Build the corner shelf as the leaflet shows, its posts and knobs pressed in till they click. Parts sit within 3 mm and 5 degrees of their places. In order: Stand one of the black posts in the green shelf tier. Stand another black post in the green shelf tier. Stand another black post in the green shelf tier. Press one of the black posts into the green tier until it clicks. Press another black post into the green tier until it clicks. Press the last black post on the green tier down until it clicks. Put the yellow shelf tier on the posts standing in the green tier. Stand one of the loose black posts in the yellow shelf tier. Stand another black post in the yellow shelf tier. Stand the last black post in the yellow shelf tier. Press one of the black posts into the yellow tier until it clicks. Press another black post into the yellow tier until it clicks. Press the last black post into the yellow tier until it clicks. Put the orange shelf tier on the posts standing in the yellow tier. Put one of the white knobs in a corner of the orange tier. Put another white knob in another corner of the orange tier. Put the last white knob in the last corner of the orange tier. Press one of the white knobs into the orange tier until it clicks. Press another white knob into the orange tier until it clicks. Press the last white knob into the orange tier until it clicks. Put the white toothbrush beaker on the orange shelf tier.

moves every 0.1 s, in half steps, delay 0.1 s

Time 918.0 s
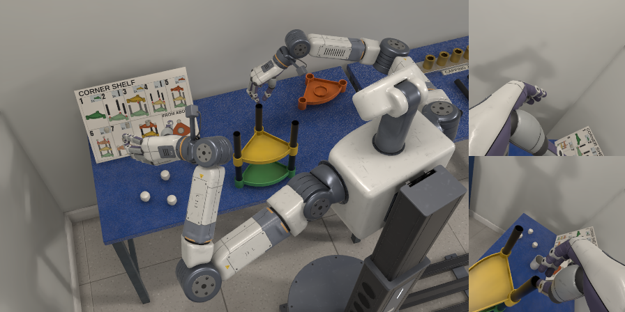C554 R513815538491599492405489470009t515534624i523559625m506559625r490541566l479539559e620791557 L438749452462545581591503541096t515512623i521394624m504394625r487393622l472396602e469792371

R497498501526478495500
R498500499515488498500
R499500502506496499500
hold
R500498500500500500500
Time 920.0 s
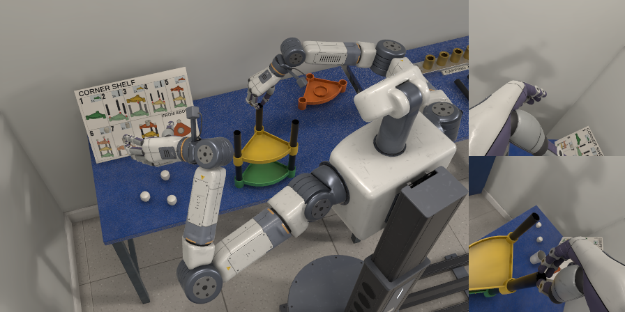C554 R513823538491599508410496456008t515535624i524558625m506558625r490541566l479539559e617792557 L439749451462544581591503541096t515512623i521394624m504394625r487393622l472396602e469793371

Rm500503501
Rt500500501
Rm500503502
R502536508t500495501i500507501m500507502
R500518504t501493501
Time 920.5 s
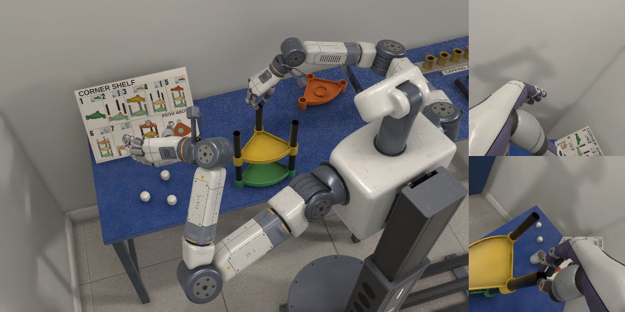C554 R513823538491599508410496456008t515537624i524560625m506560625r490541566l479539559e617792557 L439749451462544581591503541096t515512623i521394624m504394625r487393622l472396602e469793371

R499496497t501491501i500506501m501507502
R498480496t501492501
R496472495t500502500i500501500m500500501
R489468479t500512497i499494498m499495498r500500499
R476468459t499505499i500495499m500496499r500499500e470472495
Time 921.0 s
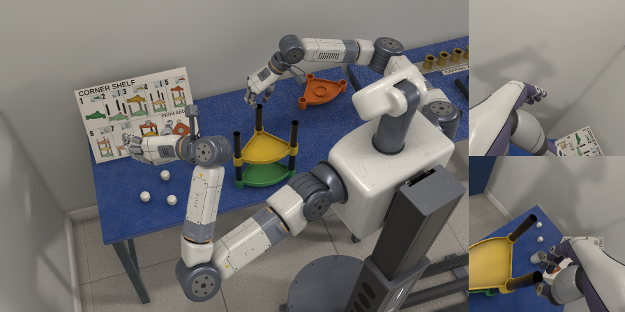C554 R512820538494599508410498457020t515530625i524566626m507564626r490541566l479539559e615790557 L438749452462545581591503541096t515512623i521394624m504394625r487393622l472396602e469792371

R455478432t501512496i499493498m500494497r500500499
R439492413t503524489i498487495m499487494r500500497l500500498
R435500403t500498500i500501500m499500500r499500500l500500501
R439500405t500505498i500496499m500497499r500500499l500500499
R454500427t499487505i501506502m501506503r500500502l500500501
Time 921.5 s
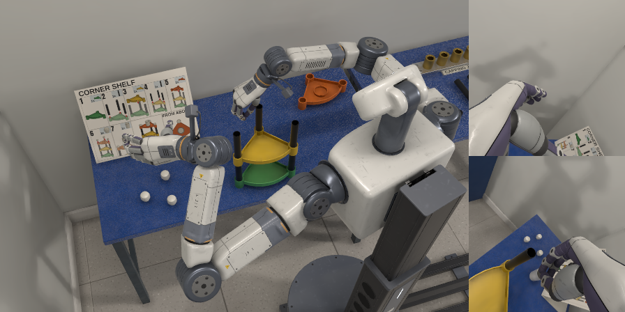C554 R499816518494599508410498457000t516544620i523558624m505556623r490540565l479539559e601785552 L438749452462545581591503541096t515512623i521394624m504394625r487393622l472396602e469792371

R470500450t500501500i500499500m500499500r501500500l500500499
R484500476t499491503i500503501m500503502r500500501l500500501
Rt500504499i500498500m500498500r500500499l501500500
Rt501513495i499494498m500494497r500500497l500500498
R500500500t500496502i500500501m500501501r500500501l500500501
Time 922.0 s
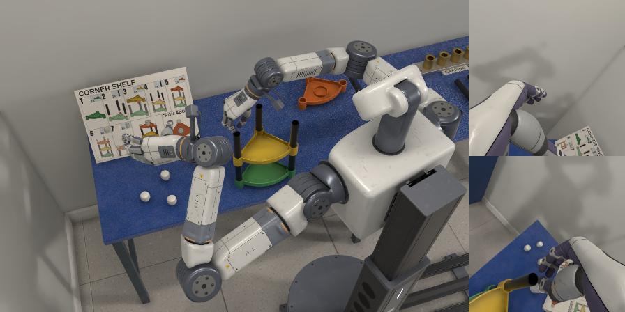C554 R493816508494599508410498457001t515541622i523558624m506557624r490540565l479539559e591784547 L438749452462545581591503541096t515512623i521394624m504394625r487393622l472396602e469792371

Rl500500501
R500508500
R499520502
R501530503t500498500
R501538503
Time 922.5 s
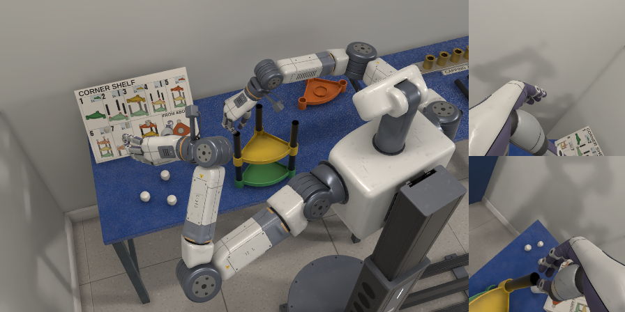C554 R493818508494599508410498457008t515536625i523559625m506558625r490540566l479539559e592785547 L438749452462545581591503541096t515512623i521394624m504394625r487393622l472396602e469792371

R502538504e506516501
R501534506e506514501
R503534507e506512501
R503540511i501502501
R504540512i501503501
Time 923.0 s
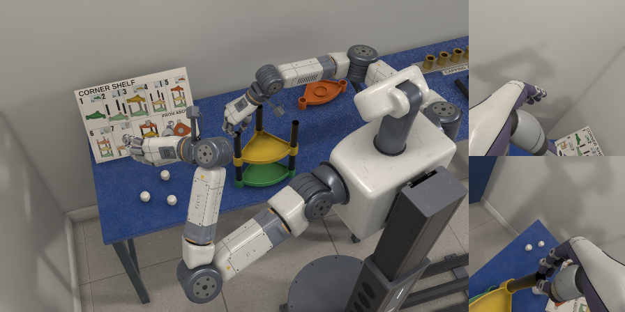C554 R493823508491599507410495456008t515534625i523556624m506559625r490540566l479539559e593788548 L439748451462544581591503541096t515512623i521394624m504394625r487393622l472396602e469792371

R504540512i501504502
Ri501504502
Ri501504502
Rt500496500i501509502m500504500
R503522507t500495500i502510503
R502498501t500495500i502511503
R500482500i502510503
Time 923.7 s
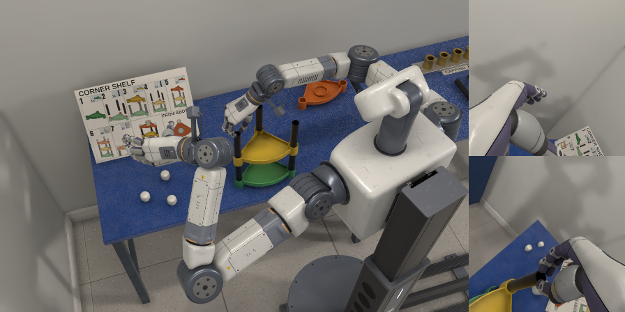C554 R494823509491599507410495457013t515532624i523559624m506561625r490540566l479539559e593788548 L439749451462544581591503541096t515512623i521394624m504394625r487393622l472396602e469793371

R501472498t500504500i501502501m500497500
R525468501t501510498i498491498m500496499r500500499
R554470508t500503500i499492499m500498500r499500500
R581482517t501510497i498490497m500495498r500500499l500500499
R600494525t500498501i500499500m500500501r500500501l501500500
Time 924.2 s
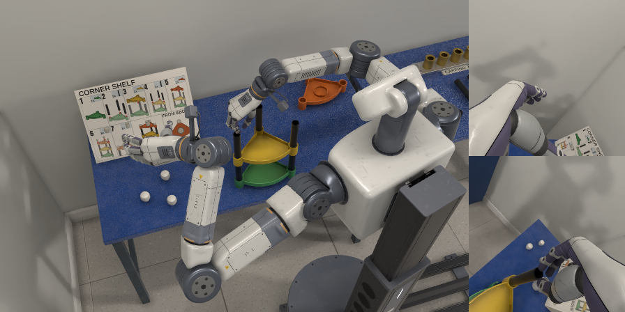C554 R499817509493599508410498457008t515536623i524560626m506559625r490540566l479539559e596785550 L438749451462544581591503541096t515512623i521394624m504394625r487393622l472396602e469792371

R613502526t500506498i499496499m500496499r500500499l500500499e606504538
R621502526t499495502i501503501m500502501r500500501l500500501e618502533
R622502524
R619502525
R593502520i500501500
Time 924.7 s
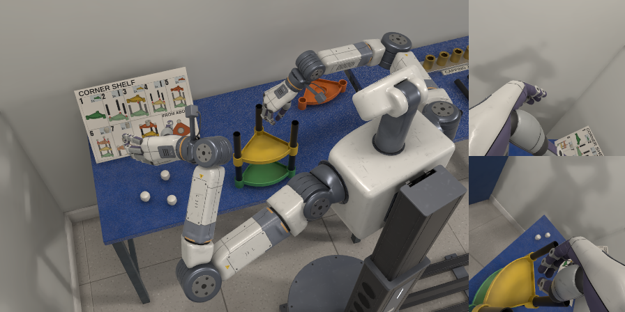C554 R527816516493599509410497457007t515536624i524558625m506558625r490540566l479539560e624786559 L438749452462545581591503541096t515512623i521394624m504394625r487393622l472396602e469793371

R563502513r500500499
R532502506
hold
hold
hold
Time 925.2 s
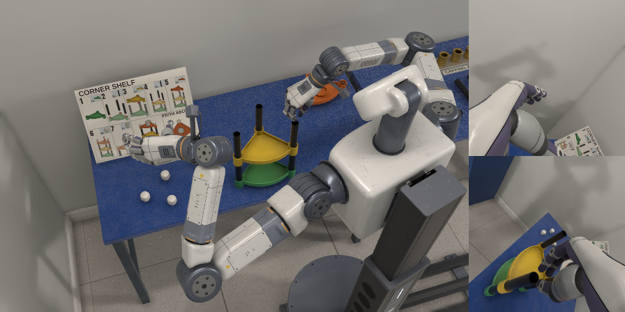C554 R542816519493599508410497457010t515534625i524559625m506559625r490540566l479539560e639787559 L438749452462545581591503541096t515512623i521394624m504394625r487393622l472396602e469792371

R499510502
R499520502
R499530502
R499534502
R501534503
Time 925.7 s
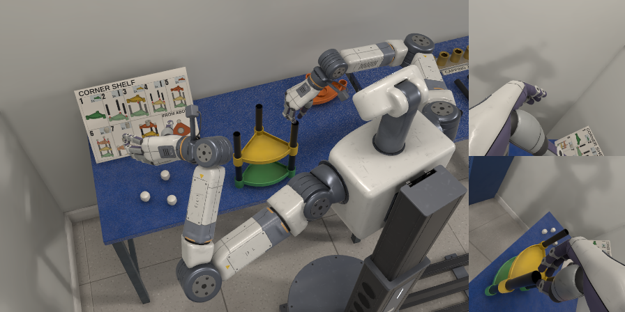C554 R542820519494599508410498457010t515534625i524559625m506559625r490540566l479539560e640789559 L438749452462545581591503541096t515512623i521394624m504394625r487393622l472396602e469792371

R503532507
R505536508
R504538509i501505502
R504538509i501506503
Rt501501499i502507503
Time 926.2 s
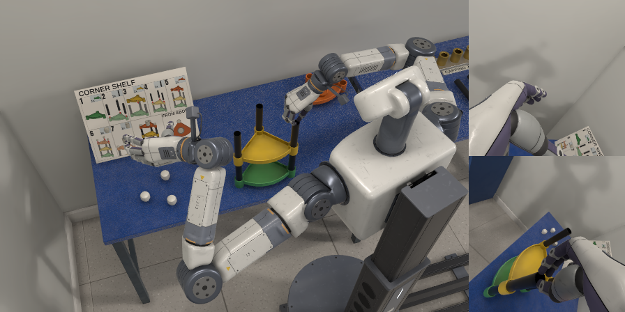C554 R542823519491599508410496456008t514534625i523555623m506559625r490540566l479539560e641792559 L439749451462544581591503541096t515512623i521394624m504394625r487393622l472396602e469793371

Ri502508504
Ri502509504
R505534508t501494500i502517504m500507500
R505516503t502489500i502525504m500510500
R503494499t502487500i502527503
R498484499t500494500i501524502e492478505
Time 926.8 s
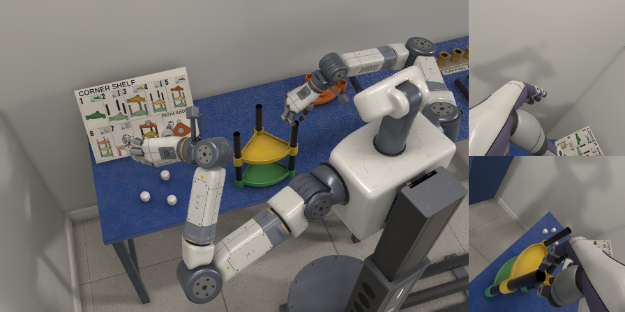C554 R543823519493599508410497457025t516526624i524566626m506567625r490540566l479539560e641792559 L439749451462544581591503541096t515512623i521394624m504394625r487393622l472396602e469793371

R500474500t499497500i500503499m500504500e500474504
R520470510t499492500i499500499m500511500e521482501
R540466523i499499499e542482498
R565474540i499500500
R580484550
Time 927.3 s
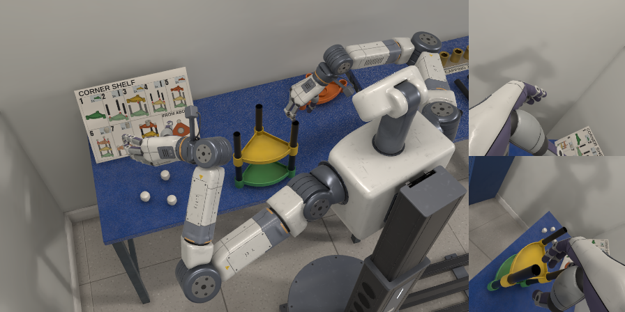C554 R548816522493599508410498456049t515516624i524580625m506579625r490540566l479539560e644787559 L438749451462544581591503541096t515512623i521394624m504394625r487393622l472396602e469792371

R588496552
R582504546
R560508533
R535506519
hold
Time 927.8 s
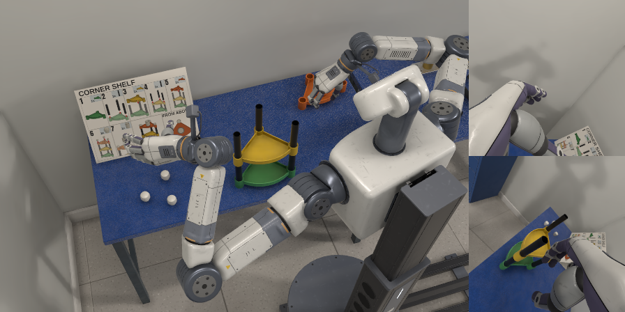C554 R567816533493599508410497456050t515515624i523579626m506580625r490540566l479539560e668786553 L439749452462544581591503541096t515512623i521394624m504394625r487393622l472396602e469793371

R502502504
hold
hold
hold
R500506500 L500506500
R500516500e500512500 L500518500e500518500
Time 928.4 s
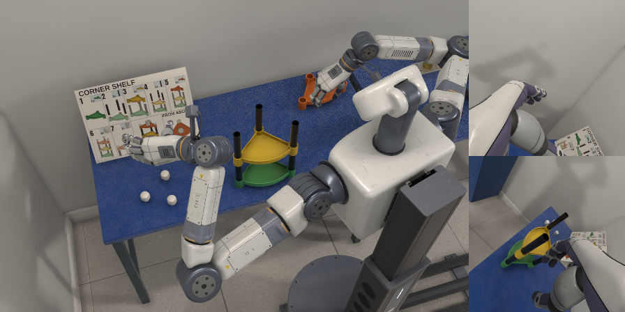C554 R568816534494599508410498457050t515515624i523579626m506580625r490540566l479539560e671786552 L438749452462545581591503541096t515512623i521394624m504394625r487393622l472396602e469792371

R500530500e500528500 L500532500e500530500
R500542500e500540500 L500542500e500540500
R499550502e500546500 L499548502e503548499
R500550500e500544500 L500550500e503550499
R500546500e500544500 L500548500e501548498
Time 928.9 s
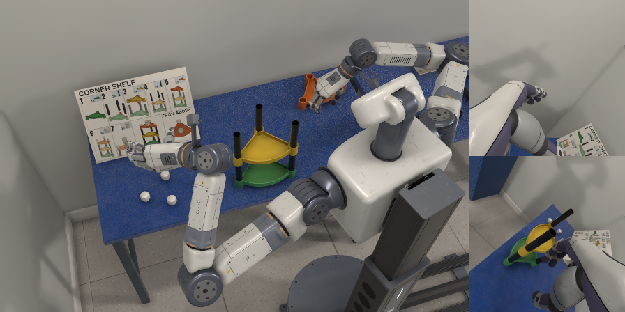C554 R568825534494599508410498457050t515515624i523579626m506580625r490540566l479539560e671794552 L438758452462545581591503541096t515512623i521394624m504394625r487393622l472396602e469801371

R500546500e500546500 L500548500e500548500
R500546500e500548500 L500546500e499546502
R500548500e500548500 L500546500e500546500
R500548500e500546500 L500546500e500546500
R500546500e500546500 L500544500e500544500
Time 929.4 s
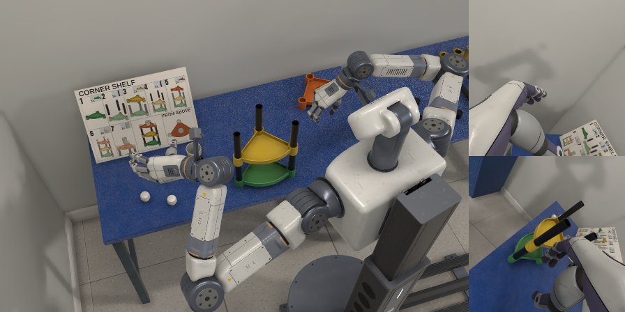C554 R568837534494599508410498457050t515515624i523579626m506580625r490540566l479539560e671806552 L438770452462545581591503541096t515512623i521394624m504394625r487393622l472396602e470814371

R500542500e500544500 L500542500e500542500
R500540500e500542500 L500540500e500540500
R500540500e500540500 L500540500e500540500
R500540500e500540500 L500540500e500542500
R500538500e500538500 L500540500e500540500
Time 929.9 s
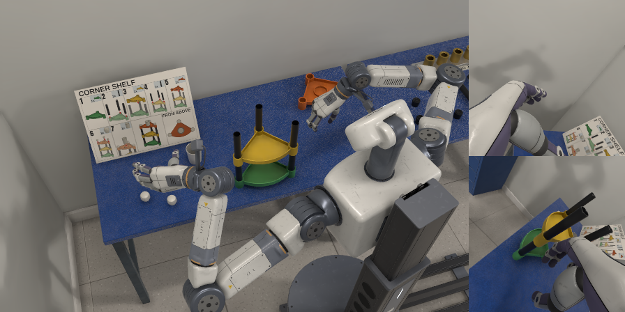C554 R568849534494599508410498457050t515515624i523579626m506580625r490540566l479539560e671818552 L438782452462545581591503541096t515512623i521394624m504394625r487393622l472396602e470825371

R500540500e500540500 L500540500e500540500
R500538500e500540500 L500538500e500538500
R500532500e499534502 L500530500e497532501
R500520500e499526502 L500520500e496520502
hold
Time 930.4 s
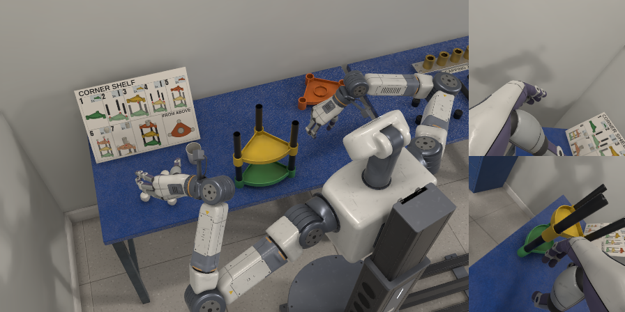C554 R568858534494599508410498456050t515515624i523579626m506580625r490540566l479539560e671828552 L438791452462544581591503541096t515512623i521394624m504394625r487393622l472396602e470835371

hold
hold
hold
hold
R505502515
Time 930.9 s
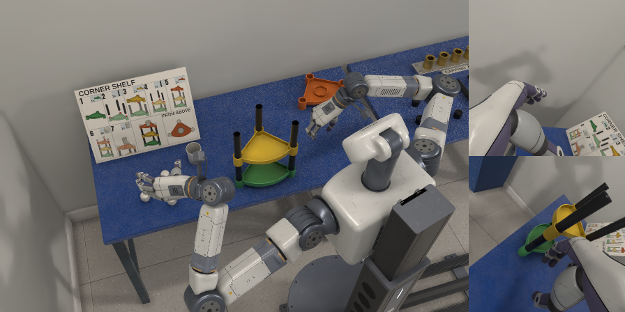C554 R568859534494599508410498457050t515515624i523579626m506580625r490540566l479539560e671829552 L438792452462545581591503541096t515512623i521394624m504394625r487393622l472396602e469836371

R512502533502500501500
R525502562505500503500
R532502586507500504500
R538504601506502506500
R539506607506502506500
